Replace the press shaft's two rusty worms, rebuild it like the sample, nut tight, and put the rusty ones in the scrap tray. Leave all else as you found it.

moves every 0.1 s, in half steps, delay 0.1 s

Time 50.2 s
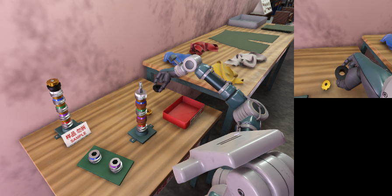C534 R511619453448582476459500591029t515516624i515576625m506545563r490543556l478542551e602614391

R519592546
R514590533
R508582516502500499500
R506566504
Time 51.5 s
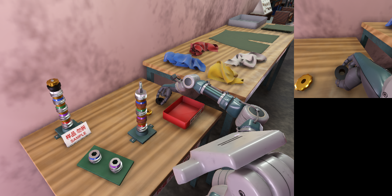C534 R515645463447582477459499591029t516515624i515575625m506545563r490543556l478542551e605620390

Rt501499500i500502500
Rt500498500i500502500
Rt500497500i500503500
R500492496t500494500i500507500m500500502r500499501l500499501
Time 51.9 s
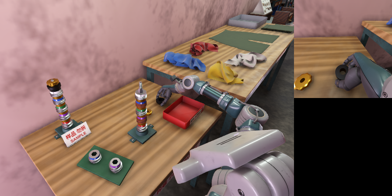C534 R515647462447582477459500591032t517514624i515577625m506545563r490543556l478542551e605621390

R499468496t499495500i500507500m500499505r500499502l500498504
R500440494m500500506r500498506l500499503
R495416476t499499500m500500506r500499504l501498504
R493410453t499500500m500500506r500499507l501499504
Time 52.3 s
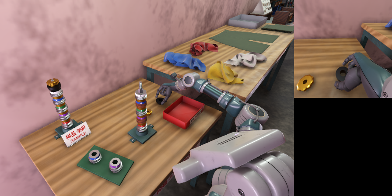C534 R515641462447582477459499591040t516509624i515584625m506544567r490542558l478540554e604620390

R491414431m500499505r500499505l501499504
R490422416l500501503
R489428408498500501500l500500502
R488430406r500500501
